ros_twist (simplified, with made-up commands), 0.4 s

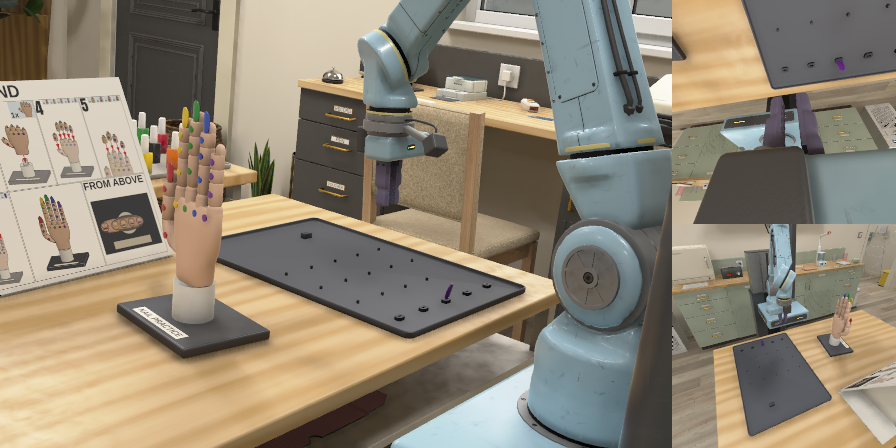R 446 -102 169, -7 0 -100, 3 -100 0, 13. Base. Camera -269 901 466, 60 -75 -27, -76 -64 10

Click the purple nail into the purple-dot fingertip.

twist: {linear: {x: -0.052, y: -0.088, z: -0.061}, angular: {x: 0.06, y: -0.04, z: 1.27}}
gripper: {position: 0.013}
cmd_vel: {linear: {x: 0.000, y: 0.000}, angular: {z: 0.000}}
